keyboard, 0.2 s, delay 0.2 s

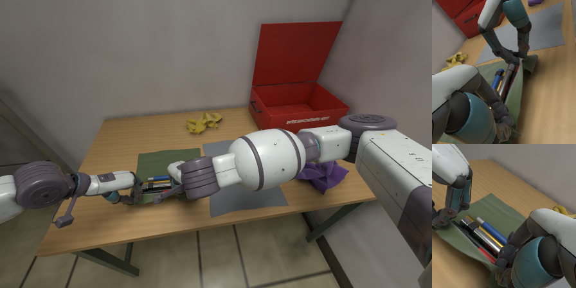R -133 542 305, -13 99 -4, -42 -1 91, 0, tips 22 53 151, 31 70 154, 7 66 153. L -294 550 276, 2 100 3, -71 4 -70, 0, tips 20 -55 151, 30 -67 154, 5 -68 153. Base. Head -12 45. Camera 1421, 0 71 71, 100 0 0

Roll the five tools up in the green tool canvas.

R> r2 w4 L> a1 r2 w4 q1
